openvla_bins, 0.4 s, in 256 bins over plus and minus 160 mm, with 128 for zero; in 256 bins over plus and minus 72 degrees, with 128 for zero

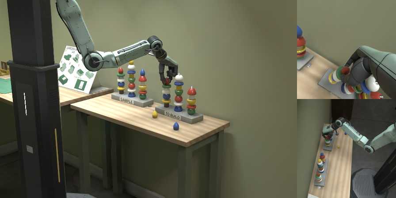R 106 -103 2279, 0 96 28, 72 -19 67, 13, tips 19 33 148, 21 77 149, 8 53 87, -13 49 77. Camera 738, 0 -96 -28

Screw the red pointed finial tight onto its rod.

128 129 128 128 145 133 0 129 131 126 129 125 127 128 128 125 128 128 126
